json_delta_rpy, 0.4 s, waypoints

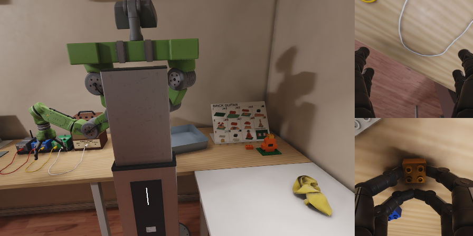R 454 210 20, 7 2 -100, -31 95 0, 24, tips 19 -19 145, 18 21 146, -18 4 140, -18 -5 140. L 155 568 135, 0 0 -100, 51 -86 0, 126, tips 18 74 147, 18 -74 147, -18 -74 147, -18 74 147. Base. Camera -912 -102 673, 94 -6 -33, -8 -100 -4

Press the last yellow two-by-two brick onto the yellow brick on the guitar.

{"right": {"position": {"x": -1.5, "y": -25.0, "z": 42.5}, "grip": 0.08, "thumb": {"thumb_x": 0.1, "thumb_y": 33.4, "thumb_z": -18.6}, "index": {"index_x": 0.0, "index_y": -48.3, "index_z": -30.1}, "middle": {"middle_x": 0.0, "middle_y": -28.0, "middle_z": -19.1}, "ring": {"ring_x": 0.0, "ring_y": 28.7, "ring_z": -19.3}}, "base": {"forward": 0.1, "left": 0.0, "turn_left": 0.0}}
